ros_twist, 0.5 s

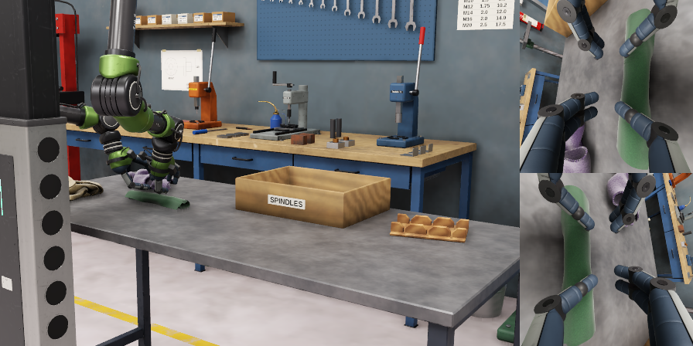R 374 -40 64, 64 41 -65, 72 -1 70, 23, tips 0 -21 145, 12 19 146, -12 19 147. L 376 51 64, 62 -43 -65, -72 1 -69, 23, tips 0 20 145, 12 -19 147, -12 -19 147. Base. Camera -1076 -1496 458, 79 59 -17, 60 -80 0

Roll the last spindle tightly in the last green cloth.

right_twist: {linear: {x: 0.005, y: -0.001, z: -0.028}, angular: {x: 0.00, y: 0.00, z: -0.02}}
right_gripper: {position: 0.023}
right_thumb: {thumb_x: 0.000, thumb_y: 0.000, thumb_z: 0.000}
right_index: {index_x: 0.000, index_y: 0.000, index_z: 0.000}
right_middle: {middle_x: 0.000, middle_y: 0.000, middle_z: 0.000}
left_twist: {linear: {x: 0.005, y: 0.001, z: -0.027}, angular: {x: 0.00, y: 0.00, z: -0.02}}
left_gripper: {position: 0.023}
left_thumb: {thumb_x: 0.000, thumb_y: 0.000, thumb_z: 0.000}
left_index: {index_x: 0.000, index_y: 0.000, index_z: 0.000}
left_middle: {middle_x: 0.000, middle_y: 0.000, middle_z: 0.000}
cmd_vel: {linear: {x: 0.000, y: 0.000}, angular: {z: 0.000}}
